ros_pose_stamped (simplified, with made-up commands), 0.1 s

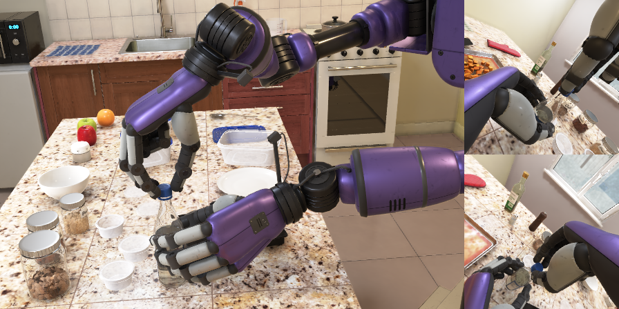R 1025 -387 248, -1 -2 -100, 84 -55 0, 20, tips 27 58 216, 42 105 218, 10 105 218, -17 72 102, -38 71 92. L 1024 -383 126, 33 -87 -38, -93 -36 0, 58, tips 26 -40 217, 37 -124 219, 8 -124 219, -21 -120 212, -48 -123 191. Camera 1606 408 740, -64 -65 -41, -70 71 -4
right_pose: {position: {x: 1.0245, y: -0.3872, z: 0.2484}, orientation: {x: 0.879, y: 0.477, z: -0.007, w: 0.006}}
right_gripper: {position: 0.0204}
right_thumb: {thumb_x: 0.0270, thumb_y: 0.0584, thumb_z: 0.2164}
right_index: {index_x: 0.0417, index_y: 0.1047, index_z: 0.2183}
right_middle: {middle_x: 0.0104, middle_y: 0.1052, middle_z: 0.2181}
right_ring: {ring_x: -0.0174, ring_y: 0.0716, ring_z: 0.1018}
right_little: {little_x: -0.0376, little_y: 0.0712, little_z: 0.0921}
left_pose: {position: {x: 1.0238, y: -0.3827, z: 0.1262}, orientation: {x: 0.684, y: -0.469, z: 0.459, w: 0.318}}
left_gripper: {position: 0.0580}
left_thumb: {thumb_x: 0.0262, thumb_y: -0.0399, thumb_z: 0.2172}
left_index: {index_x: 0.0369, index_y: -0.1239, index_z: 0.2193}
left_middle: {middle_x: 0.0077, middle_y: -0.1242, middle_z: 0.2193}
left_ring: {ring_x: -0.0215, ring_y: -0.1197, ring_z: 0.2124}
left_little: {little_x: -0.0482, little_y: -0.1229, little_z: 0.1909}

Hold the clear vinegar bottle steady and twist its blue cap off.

right_pose: {position: {x: 1.0250, y: -0.3886, z: 0.2491}, orientation: {x: 0.799, y: 0.602, z: 0.002, w: -0.003}}
right_gripper: {position: 0.0057}
right_thumb: {thumb_x: 0.0290, thumb_y: 0.0843, thumb_z: 0.2074}
right_index: {index_x: 0.0397, index_y: 0.0930, index_z: 0.2147}
right_middle: {middle_x: 0.0106, middle_y: 0.0924, middle_z: 0.2133}
right_ring: {ring_x: -0.0174, ring_y: 0.0736, ring_z: 0.0988}
right_little: {little_x: -0.0374, little_y: 0.0718, little_z: 0.0894}
left_pose: {position: {x: 1.0240, y: -0.3827, z: 0.1220}, orientation: {x: 0.685, y: -0.470, z: 0.457, w: 0.318}}
left_gripper: {position: 0.0430}
left_thumb: {thumb_x: 0.0241, thumb_y: -0.0697, thumb_z: 0.2095}
left_index: {index_x: 0.0360, index_y: -0.1065, index_z: 0.2154}
left_middle: {middle_x: 0.0071, middle_y: -0.1158, middle_z: 0.2170}
left_ring: {ring_x: -0.0213, ring_y: -0.1164, ring_z: 0.2115}
left_little: {little_x: -0.0481, little_y: -0.1234, little_z: 0.1909}
